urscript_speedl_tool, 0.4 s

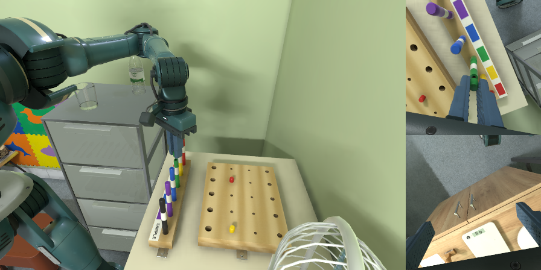R -314 171 -75, 0 100 0, 38 0 92, 110. L -65 364 484, 0 100 0, -70 0 72, 11. Base. Camera 483, 1 54 84, 100 -2 0

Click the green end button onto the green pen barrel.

speedl(in_tool([0.000, 0.000, 0.000, 0.00, 0.00, 0.00]), a=5) # right
rq_move(0) # right
speedl(in_tool([0.000, 0.001, 0.023, 0.00, 0.00, 0.00]), a=5) # left
rq_move(255) # left
set_base([0.000, 0.000, 0.000])
